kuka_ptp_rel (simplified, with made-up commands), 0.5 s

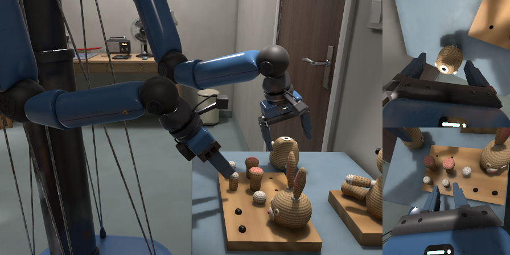R joints -19 0 102 22 -70 145, 503 12 867, 38 50 -78, 80 -61 0, 33. L joints -6 17 88 -19 -97 130, 574 238 874, 17 31 -94, -76 -56 -32, 94. Torso joints 705. Base. Camera 794 -542 1188, -53 78 -34, 83 56 0

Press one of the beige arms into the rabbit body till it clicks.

R: PTP_REL {A1 -0.04, A2 -0.11, A3 0.16, A4 -0.04, A5 -0.01, A6 0.05}
L: PTP_REL {A1 2.23, A2 10.49, A3 -21.07, A4 2.14, A5 -6.62, A6 -4.05}
